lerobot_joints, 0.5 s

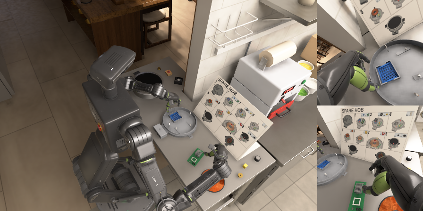R joints -8 52 19 106 93 -68 7, 407 -336 109, -7 64 -76, 99 12 1, 34, tips 15 13 125, 15 80 125, 6 44 74, -10 40 66, -21 39 60. L joints 38 21 -58 122 12 -102 68, 422 38 66, 2 -8 -100, -100 -7 -1, 47, tips 15 -4 125, 15 -89 125, 6 -44 73, -10 -39 63, -22 -40 57. Torso joints 460. Base. Camera -174 -710 1205, 35 54 -76, 85 -52 2
{"right_j1.pos": -8.5, "right_j2.pos": 52.2, "right_j3.pos": 18.9, "right_j4.pos": 106.1, "right_j5.pos": 92.7, "right_j6.pos": -68.1, "right_j7.pos": 6.6, "right_grip.pos": 35, "right_thumb_x.pos": 15.3, "right_thumb_y.pos": 13.0, "right_thumb_z.pos": 124.7, "right_index_x.pos": 15.5, "right_index_y.pos": 79.8, "right_index_z.pos": 125.5, "right_middle_x.pos": 5.8, "right_middle_y.pos": 43.5, "right_middle_z.pos": 74.1, "right_ring_x.pos": -9.7, "right_ring_y.pos": 40.4, "right_ring_z.pos": 66.3, "right_little_x.pos": -21.1, "right_little_y.pos": 39.0, "right_little_z.pos": 59.9, "left_j1.pos": 37.6, "left_j2.pos": 21.2, "left_j3.pos": -57.8, "left_j4.pos": 121.9, "left_j5.pos": 11.7, "left_j6.pos": -102.3, "left_j7.pos": 68.1, "left_grip.pos": 49, "left_thumb_x.pos": 15.0, "left_thumb_y.pos": -4.0, "left_thumb_z.pos": 124.5, "left_index_x.pos": 14.9, "left_index_y.pos": -89.3, "left_index_z.pos": 125.2, "left_middle_x.pos": 6.2, "left_middle_y.pos": -43.6, "left_middle_z.pos": 72.8, "left_ring_x.pos": -9.5, "left_ring_y.pos": -39.4, "left_ring_z.pos": 63.5, "left_little_x.pos": -21.6, "left_little_y.pos": -40.3, "left_little_z.pos": 56.9, "t1.pos": 459.9, "forward.pos": 0.0, "left.pos": 0.0, "turn_left.pos": 0.0}

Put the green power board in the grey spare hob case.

{"right_j1.pos": -9.3, "right_j2.pos": 50.8, "right_j3.pos": 11.6, "right_j4.pos": 108.0, "right_j5.pos": 88.3, "right_j6.pos": -67.6, "right_j7.pos": -4.1, "right_grip.pos": 20, "right_thumb_x.pos": 15.2, "right_thumb_y.pos": 20.8, "right_thumb_z.pos": 124.1, "right_index_x.pos": 15.5, "right_index_y.pos": 72.9, "right_index_z.pos": 124.9, "right_middle_x.pos": 5.8, "right_middle_y.pos": 43.5, "right_middle_z.pos": 73.6, "right_ring_x.pos": -9.7, "right_ring_y.pos": 40.4, "right_ring_z.pos": 65.2, "right_little_x.pos": -21.0, "right_little_y.pos": 39.0, "right_little_z.pos": 59.5, "left_j1.pos": 28.7, "left_j2.pos": 39.8, "left_j3.pos": -37.3, "left_j4.pos": 133.0, "left_j5.pos": 22.6, "left_j6.pos": -96.8, "left_j7.pos": 76.9, "left_grip.pos": 50, "left_thumb_x.pos": 14.9, "left_thumb_y.pos": -4.0, "left_thumb_z.pos": 124.5, "left_index_x.pos": 14.9, "left_index_y.pos": -90.0, "left_index_z.pos": 125.1, "left_middle_x.pos": 6.2, "left_middle_y.pos": -43.6, "left_middle_z.pos": 73.9, "left_ring_x.pos": -9.5, "left_ring_y.pos": -39.8, "left_ring_z.pos": 65.7, "left_little_x.pos": -21.1, "left_little_y.pos": -39.3, "left_little_z.pos": 59.4, "t1.pos": 459.8, "forward.pos": -0.1, "left.pos": 0.1, "turn_left.pos": 0.0}
